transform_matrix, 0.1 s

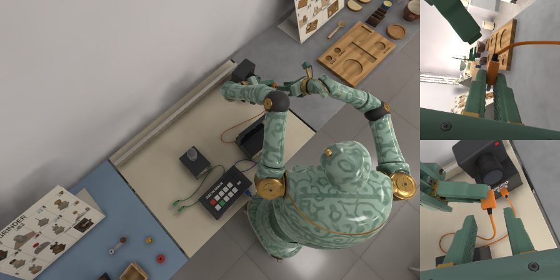R 542 155 1107, 43 56 -71, 61 -76 -23, 35. L 575 204 1076, 34 -92 -21, -8 19 -98, 11. Base. Camera -88 426 2129, 33 5 -94, 3 -100 -4
right matrix: 0.670 0.605 0.431 0.542 0.328 -0.761 0.560 0.155 0.667 -0.233 -0.708 1.107; gripper: 0.035
left matrix: -0.936 -0.079 0.343 0.575 -0.352 0.190 -0.917 0.204 0.008 -0.979 -0.205 1.076; gripper: 0.011
base: 0.000 0.000 0.000

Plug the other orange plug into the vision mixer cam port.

right matrix: 0.681 0.587 0.438 0.554 0.323 -0.778 0.539 0.172 0.657 -0.225 -0.719 1.092
left matrix: -0.936 -0.079 0.343 0.575 -0.352 0.189 -0.917 0.204 0.008 -0.979 -0.205 1.076; gripper: 0.000
